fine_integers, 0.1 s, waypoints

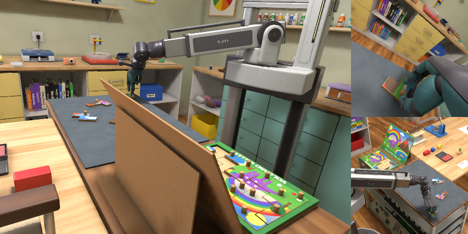R 374 -499 45, 1 0 -100, -52 -86 -1, 23, tips 15 29 122, 24 67 123, 7 67 123, -8 31 78, -18 32 70. Base. Camera 1194 398 360, -76 -56 -34, -62 78 9
37368,-49910,4523,-30241,8389,-123,2321,1462,2857,12198,2412,6661,12276,657,6696,12264,-824,3115,7826,-1788,3228,7029,0,0,0

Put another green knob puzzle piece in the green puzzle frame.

37339,-49844,3444,-30329,8275,-116,2337,1483,2890,12201,2401,6743,12262,654,6700,12261,-824,3098,7767,-1763,3255,7100,61,-19,0
